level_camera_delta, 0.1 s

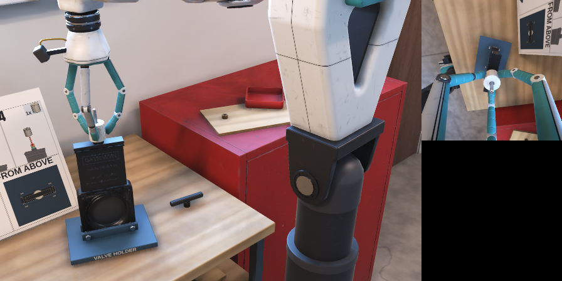R -227 433 875, 0 100 -1, -2 1 100, 26, tips 0 -19 199, 17 10 199, -17 9 199. Camera 691, 0 46 89, 100 1 0

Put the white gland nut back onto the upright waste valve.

R500500501500500500503t500498500i502501501m498501501
